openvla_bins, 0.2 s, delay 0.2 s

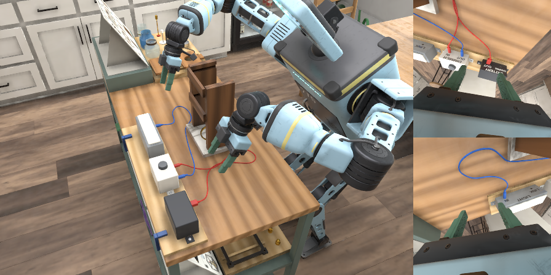R -166 -216 1380, -26 88 40, 36 47 -80, 70. L 32 65 1020, -44 73 52, 38 67 -63, 70. Base. Camera 906, -2 -74 -67

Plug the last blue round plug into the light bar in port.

done
